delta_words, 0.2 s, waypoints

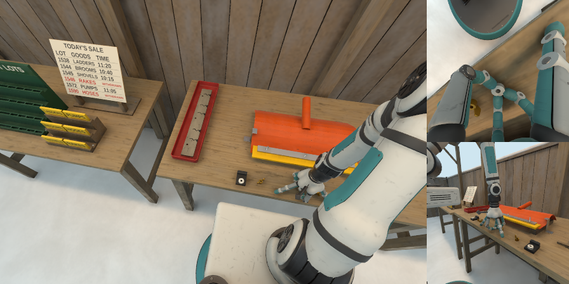R 385 833 275, 0 100 0, 19 0 98, 19, tips 0 -17 131, 108 -35 134, 10 14 131, -10 15 131, -108 -35 134. Base. Camera 833, 0 85 53, 100 0 0

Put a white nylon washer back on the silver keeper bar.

R right 0 tipaway 0 close 15t500505497i494502505m497497497r503495497l507502505 B500500500
